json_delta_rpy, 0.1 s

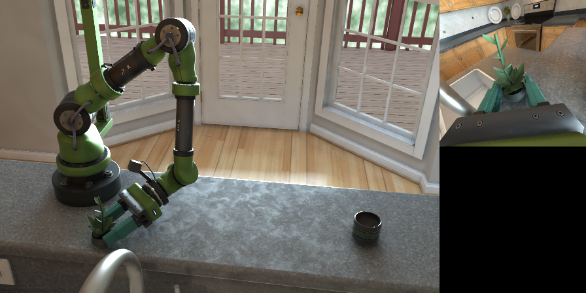R 122 -198 31, -66 -66 -34, -71 71 0, 49. Camera 502 -977 706, -14 86 -49, 99 16 0

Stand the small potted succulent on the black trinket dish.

{"arm": {"position": {"x": 3.2, "y": 0.8, "z": 14.5}, "rotation": {"roll": 0.0, "pitch": 0.0, "yaw": 0.7}, "grip": 0.41}}
